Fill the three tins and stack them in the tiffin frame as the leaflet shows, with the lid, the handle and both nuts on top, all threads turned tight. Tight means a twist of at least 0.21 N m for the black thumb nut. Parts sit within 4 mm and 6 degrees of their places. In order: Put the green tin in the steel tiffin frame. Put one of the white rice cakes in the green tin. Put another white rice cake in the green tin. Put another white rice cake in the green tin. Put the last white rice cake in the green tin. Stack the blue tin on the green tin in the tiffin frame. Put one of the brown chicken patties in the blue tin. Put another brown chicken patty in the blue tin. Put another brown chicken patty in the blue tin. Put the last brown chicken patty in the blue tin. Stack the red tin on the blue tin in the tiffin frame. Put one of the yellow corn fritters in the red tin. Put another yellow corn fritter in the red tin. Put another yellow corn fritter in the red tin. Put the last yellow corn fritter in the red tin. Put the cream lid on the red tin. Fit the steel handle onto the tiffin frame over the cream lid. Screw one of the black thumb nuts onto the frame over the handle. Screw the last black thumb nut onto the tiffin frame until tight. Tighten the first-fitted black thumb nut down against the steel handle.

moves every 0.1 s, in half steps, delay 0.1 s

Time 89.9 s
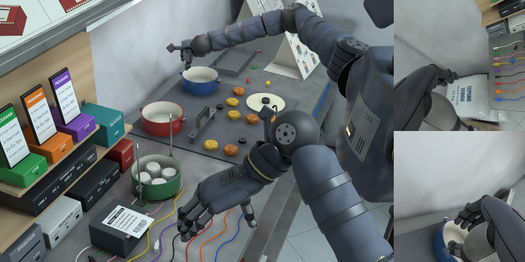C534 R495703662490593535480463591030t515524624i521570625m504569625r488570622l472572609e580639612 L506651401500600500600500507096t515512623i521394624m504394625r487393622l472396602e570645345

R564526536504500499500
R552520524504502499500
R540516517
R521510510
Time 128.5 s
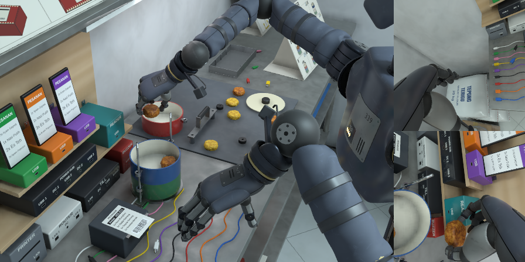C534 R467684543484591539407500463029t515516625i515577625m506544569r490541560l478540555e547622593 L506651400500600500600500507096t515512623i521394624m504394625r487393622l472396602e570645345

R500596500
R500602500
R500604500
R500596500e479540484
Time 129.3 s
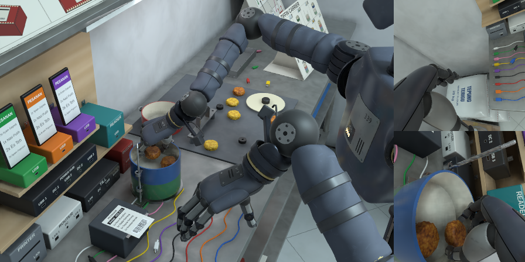C534 R467721542484591539407500463029t515516625i515577625m506544569r490541560l478540555e539636588 L506651400500600500600500507096t515512623i521394624m504394625r487393622l472396602e570645345

Rt500501500i500499500
R500502500t500499500i500501500
Rt500498500i500502500
Rt500497500i500503500
Rt500496500i500504500
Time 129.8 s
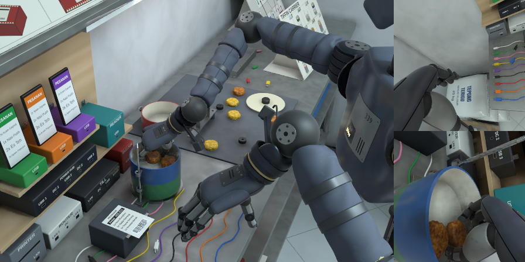C534 R467723542484591539407500463034t515513625i515580625m506544569r490541560l478540555e539637588 L506651400500600500600500507096t515512623i521394624m504394625r487393622l472396602e570645345

Rt500495500i500505500m500500503r500500502l500500502
Rm500500504r500500504l500499503
Rm500500504r500500504
Rl501499502
Rm500500502r500500502
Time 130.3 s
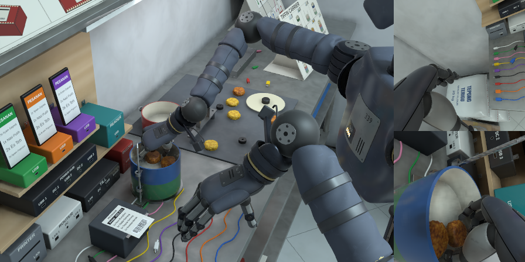C534 R467723542484591539407500463040t515509625i515584625m506543574r490540565l479539559e539637588 L506651401500600500600500507096t515512623i521394624m504394625r487393622l472396602e570645345

Rl501500501
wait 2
R500490500
R500478500
R500468500
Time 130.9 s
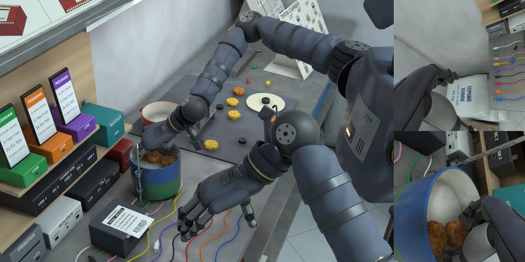C534 R467721542484591539407500463040t515509625i515584625m506543574r490540566l479539559e539636589 L506651401500600500600500507096t515512623i521394624m504394625r487393622l472396602e570645345

R500456500
R500434500
R500412500
R500400500e521452513
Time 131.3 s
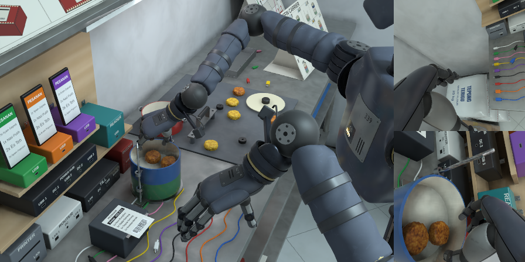C534 R466707542484591539407500462040t515509625i515584625m506543574r490540566l479539559e543630591 L506651401500600500600500507096t515512623i521394624m504394625r487393622l472396602e570645345

R501394501e523450511
R501392507499500499500e527454513
R500400520497500497500t500499500i500499500
R497428554493498496500t500502500i500496500m500500498r500500498l500500499
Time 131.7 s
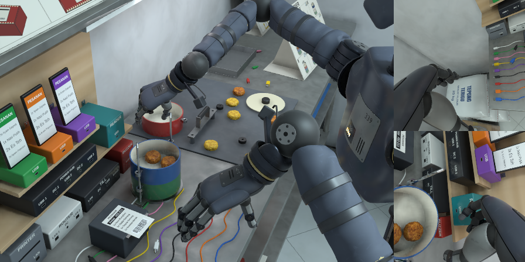C534 R467684544484591538407500462040t515509625i515584625m506543574r490540566l479539559e549620595 L506651400500600500600500507096t515512623i521394624m504394625r487393622l472396602e570645345

R498462589487496493500t500500499i500498500m500500499r500499500l500499500
R505486607484496493500i500502500m500500501r500500501l500500501
R512498612484496493500m500500501r500500501l500500501
R522508610483496491500
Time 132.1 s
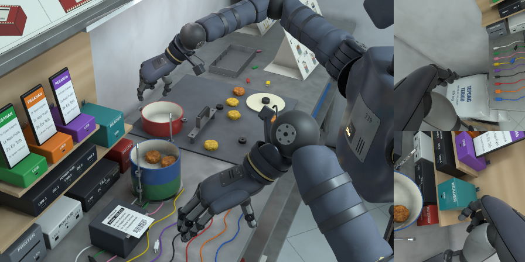C534 R468679565488595528409501460040t515509624i515584625m506543574r490540566l479539560e563625605 L506651401500600500600500507096t515512623i521394624m504394625r487393622l472396602e570645345

R532510603483496491500
R544514598483496491500
R554520593483496491500
R562524588483496491500
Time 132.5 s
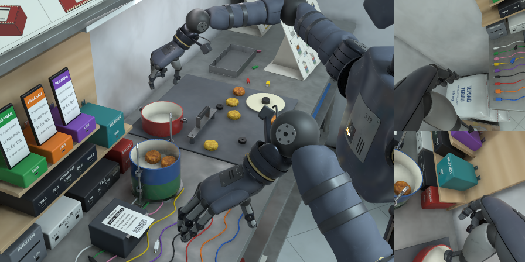C534 R477682587494599514410501457040t515509624i515585625m506543574r490540566l478539560e578633611 L506651400500600500600500507096t515512623i521394624m504394625r487393622l472396602e570645345

R570528579483496491500
R576530571486496491500
R582532562486496491500
R585534554486496491500e566538502
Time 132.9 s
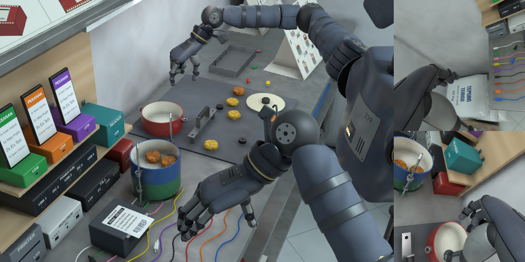C534 R494689602500600502411500454040t515509624i515585625m506543574r490540566l478539560e593641614 L506651401500600500600500507096t515512623i521394624m504394625r487393622l472396602e570645345

R589534550486498491500e568544497
R592536544486498491500e562542494
R593538537486496491500
R595540533487496493500
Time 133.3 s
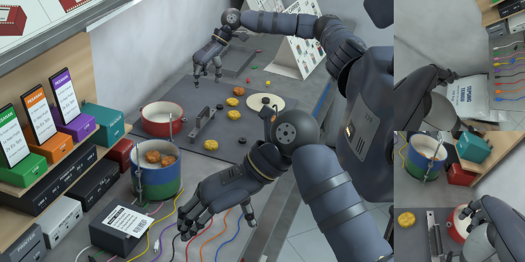C534 R514697612505599491412500452040t515509624i515585625m506543574r490540566l478539560e608650612 L506651401500600500600500507096t515512623i521394624m504394625r487393622l472396602e570645345

R596538529487496493500
R598540524489498491500e558530482
R596540523489498491500e555530479
R598540519487496493500
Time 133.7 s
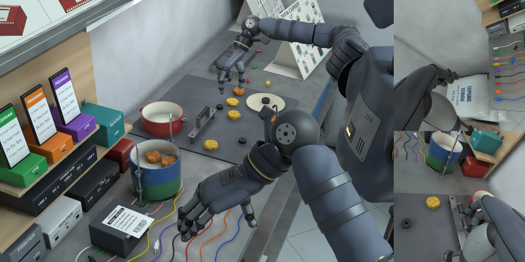C534 R536706617510598482413500450040t515509624i515585625m506543574r490540566l478539560e622656608 L506651401500600500600500507096t515512623i521394624m504394625r487393622l472396602e570645345

R599540517490496493500
R599540514490498493500
R596538512490498493500
R583534507492498494500e535516479
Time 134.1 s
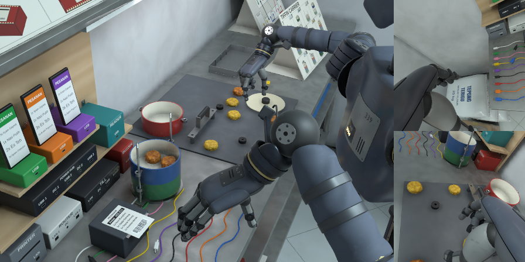C534 R558714620515596475414500448040t515509624i515585625m506543574r490540566l478539560e633659603 L506651401500600500600500507096t515512623i521394624m504394625r487393622l472396602e570645345

R569530507493498496500
R557524506494498497500
R548520503496498496500
R528510500
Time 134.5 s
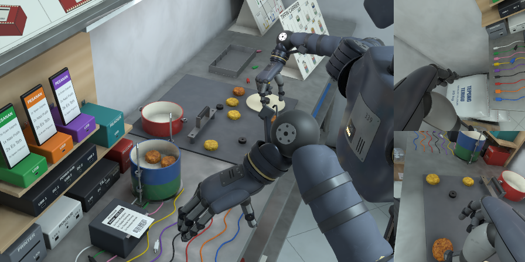C534 R571720621518594471415500447040t515509624i515585625m506543574r490540566l478539560e639661600 L506651401500600500600500507096t515512623i521394624m504394625r487393622l472396602e570645345

hold
hold
R497500500
hold
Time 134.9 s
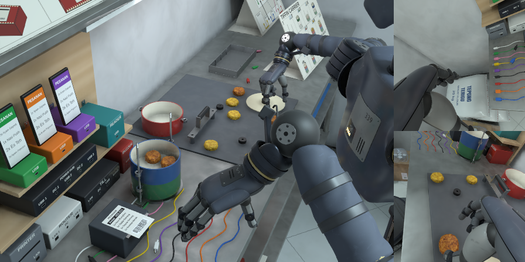C534 R572720621518594471415500447040t515509624i515585625m506543574r490540566l478539560e639661599 L506651401500600500600500507096t515512623i521394624m504394625r487393622l472396602e570645345

hold
R500510500
R500524500
R501542499
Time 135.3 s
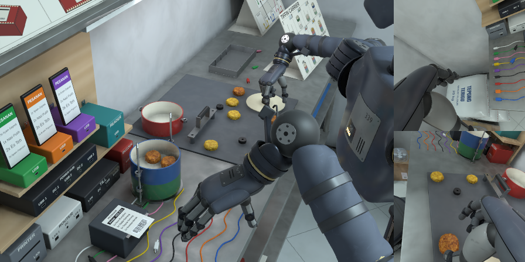C534 R572723621518594471415500447040t515509624i515585625m506543574r490540566l478539560e638662599 L506651400500600500600500507096t515512623i521394624m504394625r487393622l472396602e570645345

R503558500t500503500i500497500
R503562500t500506500i500495500m500500499r500500499l501500499
R500556500t500503500i500498500m500500501r501500500l501500500
R500542500501502501500t500504500i500496500m500500499r500500499l500500499
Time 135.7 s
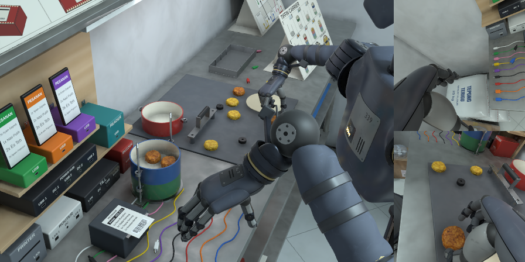C534 R573735621519594470415500447034t515513624i515581625m506543574r490540566l479539559e636666599 L506651401500600500600500507096t515512623i521394624m504394625r487393622l472396602e570645345

R500526500t500499500i500501500m500500501r500500501l500500501
R501512499i500501500
hold
hold
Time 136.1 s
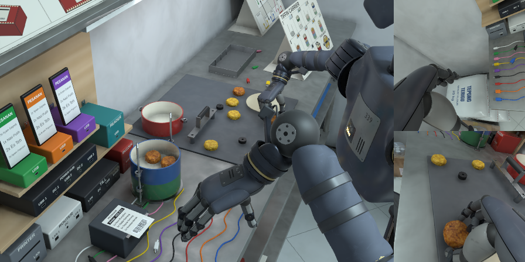C534 R573739621518594471415500448035t515512624i515582625m506543575r490540567l479539560e635668599 L506651401500600500600500507096t515512623i521394624m504394625r487393622l472396602e570645345

Rt500505500i500496500l500500499
Ri500495500
Rt500505500i500495500
Rt500499500i500495500
Rt500503500m500500499r500500499
Rt500504500m500500497r500500497l501501498
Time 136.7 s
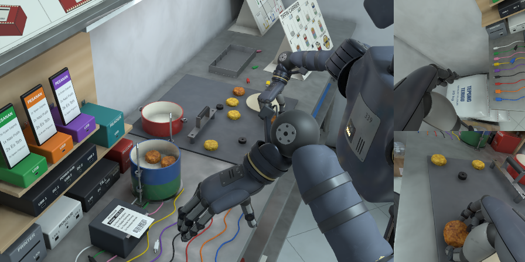C534 R573739621518594471415500448031t515514624i515577626m506543575r490540566l478539559e635668599 L506651401500600500600500507096t515512623i521394624m504394625r487393622l472396602e570645345

Rt500507500
Ri500496500m500500497r500500497l501500497
Ri501496499m500500497r500500497l500500498
Ri501495499m500500497
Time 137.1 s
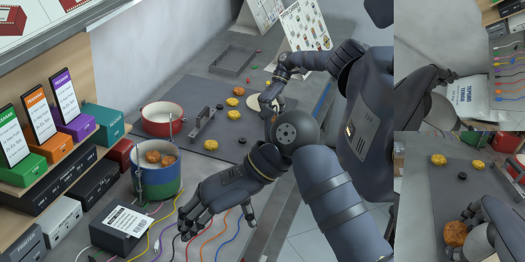C534 R573739621518594471415500448029t515516624i515577626m506544571r490540563l479540557e635668599 L506651401500600500600500507096t515512623i521394624m504394625r487393622l472396602e570645345

Rr500501498l500501499
hold
R500494500
R500486500
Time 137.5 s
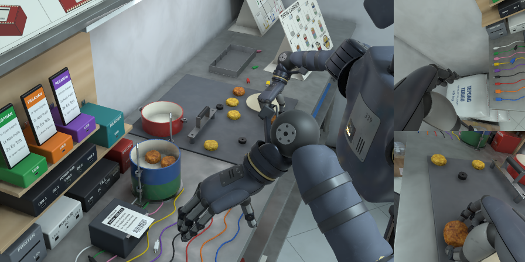C534 R573739621518594471415500448029t515516625i515576625m506544569r490541561l479540555e635668599 L506651401500600500600500507096t515512623i521394624m504394625r487393622l472396602e570645345

R500476500
R500470500
R500466500
R500466500
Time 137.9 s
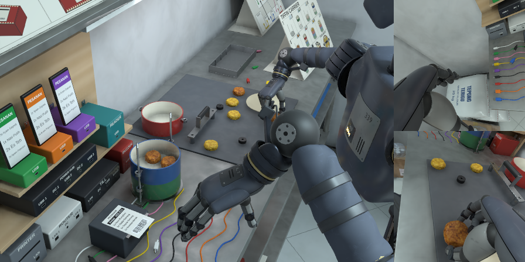C534 R573733621518594471415500448029t515516625i515576625m506544569r490541561l479541555e637665599 L506651401500600500600500507096t515512623i521394624m504394625r487393622l472396602e570645345

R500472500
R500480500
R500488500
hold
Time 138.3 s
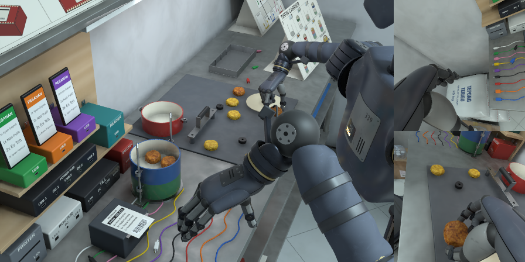C534 R572728621518594471415500448029t515516625i515576625m506544569r490541561l479541555e638663599 L506651401500600500600500507096t515512623i521394624m504394625r487393622l472396602e570645345

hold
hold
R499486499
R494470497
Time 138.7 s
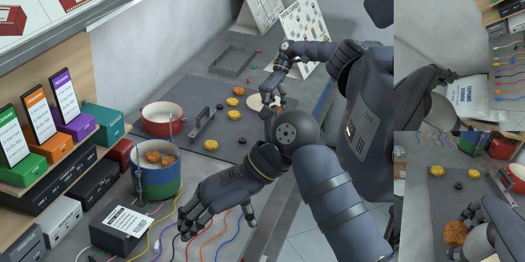C534 R572727621518594471415500448029t515516625i515576625m506544569r490541561l479541555e638663599 L506651401500600500600500507096t515512623i521394624m504394625r487393622l472396602e570645345

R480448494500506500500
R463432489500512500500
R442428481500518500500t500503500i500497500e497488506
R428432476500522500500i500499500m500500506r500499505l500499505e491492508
